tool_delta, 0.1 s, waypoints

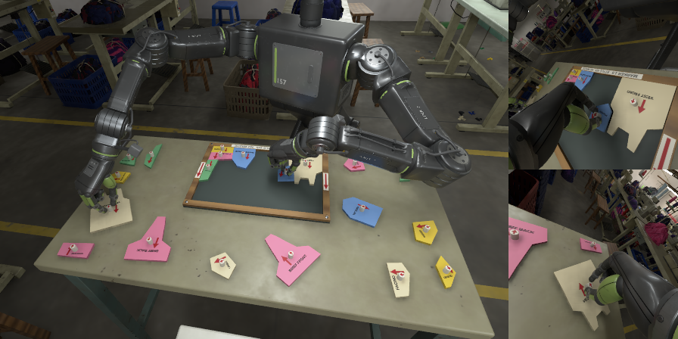R -413 578 486, -2 100 -2, -56 -3 -83, 5, tips 15 32 125, 16 60 126, 6 44 74, -10 40 66, -22 39 59. L 72 565 596, -1 100 5, 71 4 -70, 1, tips 15 -34 125, 16 -56 126, 7 -45 65, -10 -43 57, -22 -42 52. Base. Camera 608, -2 69 73, 100 3 0

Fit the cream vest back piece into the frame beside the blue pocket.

R499499505500500500495t500503500i501491499m500500500r500499499l500500500 L500500507500499499499t501492497i502509497m500500501r500500500l501500500 B500500500
